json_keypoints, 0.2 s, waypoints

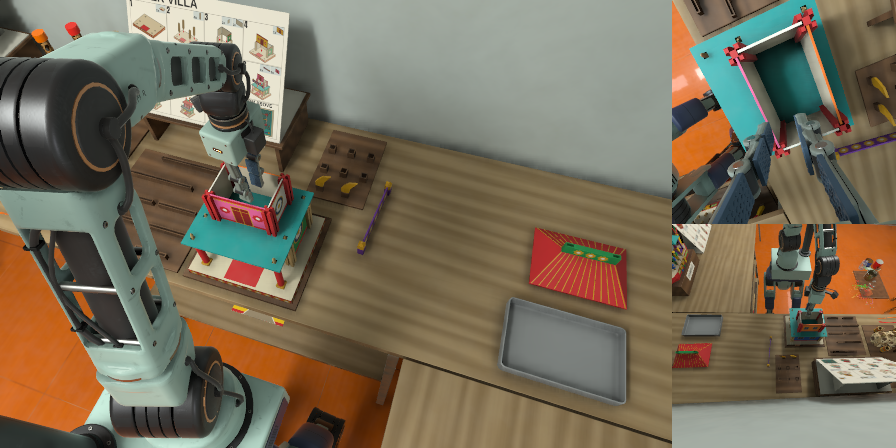R 427 94 1047, 0 1 -100, 99 -14 0, 28. Base. Camera -15 -245 1745, 50 19 -85, 31 -95 -3
{"arm": {"points": [426.6, 93.3, 1167.4, 403.3, 97.4, 1047.3, 450.9, 90.9, 1047.5]}, "base": [0.0, 0.0, 0.000]}

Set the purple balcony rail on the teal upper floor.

{"arm": {"points": [459.1, 45.6, 1169.4, 438.8, 58.5, 1049.4, 482.4, 38.4, 1049.5]}, "base": [-0.1, 0.0, 0.000]}
